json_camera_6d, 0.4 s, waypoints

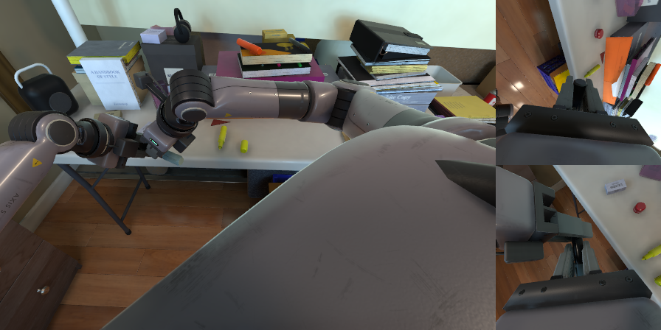R -203 -38 492, -57 32 76, 43 -67 61, 19. L -235 -44 522, 29 2 96, 35 -93 -9, 22. Camera 488, 0 -68 -73
{"right": {"position": [-0.203, -0.038, 0.492], "rotation": [-0.700, -0.673, -0.238, 0.434, -0.666, 0.606], "gripper": 0.019}, "left": {"position": [-0.235, -0.044, 0.522], "rotation": [-0.890, -0.360, 0.279, 0.348, -0.933, -0.091], "gripper": 0.022}}

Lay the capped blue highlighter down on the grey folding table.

{"right": {"position": [-0.203, -0.038, 0.493], "rotation": [-0.694, -0.679, -0.239, 0.439, -0.662, 0.607], "gripper": 0.000}, "left": {"position": [-0.235, -0.044, 0.522], "rotation": [-0.891, -0.359, 0.278, 0.348, -0.933, -0.092], "gripper": 0.046}}
